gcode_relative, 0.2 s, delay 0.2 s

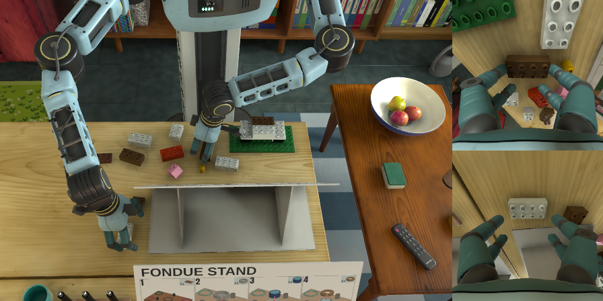R 585 -341 50, 6 20 -98, -96 28 0, 73, tips 18 -44 132, 19 45 131, -19 44 131, -19 -44 131. L 362 -119 29, -8 -19 -98, 91 -41 0, 59, tips 19 38 131, 19 -38 131, -19 -28 130, -19 27 130. Base. Camera 1024 -238 1001, -54 16 -83, 23 97 4

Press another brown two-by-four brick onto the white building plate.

T1 G91 G1 X0.0 Y0.0 Z0.0 A0.0 B0.0 C0.0 S72.4
T2 G91 G1 X-6.7 Y36.4 Z32.3 A0.0 B-0.1 C2.9 S44.1
